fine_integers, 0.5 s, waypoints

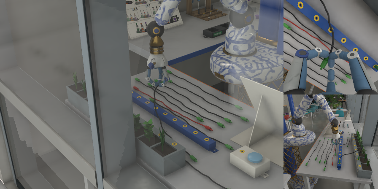R 503 -57 104, 9 15 -98, 13 -98 -14, 2, tips 0 -14 133, 2 2 133, -9 6 131. Base. Camera 1569 1372 1013, -50 -73 -47, -81 58 -5
50321,-5740,10412,-29852,-1836,-1537,231,0,-1392,13254,210,188,13278,-868,631,13070,0,0,0

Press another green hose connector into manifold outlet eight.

51518,-13266,11009,-30032,6197,-9570,0,0,-395,12655,-1094,-607,12118,35,-57,12375,9,1,-2
